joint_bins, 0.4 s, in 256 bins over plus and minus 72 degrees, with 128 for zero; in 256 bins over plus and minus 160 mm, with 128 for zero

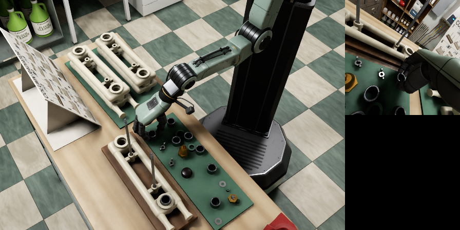R joints 28 7 93 -13 -64 22, 553 -280 35, 0 0 -100, 67 -74 0, 26, tips 20 32 149, 31 77 150, 8 78 150, -14 48 79. Torso joints 792. Base. Camera 1227 77 1126, -56 -23 -79, -38 93 0

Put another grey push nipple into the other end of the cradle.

128 128 129 127 127 128 18 129 141 125 127 122 127 128 127 126 128 128 125 128 128 128 128
